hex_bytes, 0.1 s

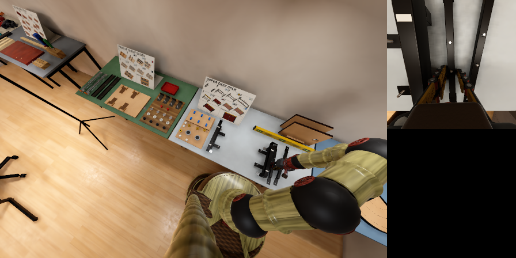R 609 1033 127, 0 100 0, 91 0 -41, 30. Base. Camera 1057, 0 92 40, 100 0 0

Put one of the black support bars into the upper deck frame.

7FE7FF808800800800FFB800800800
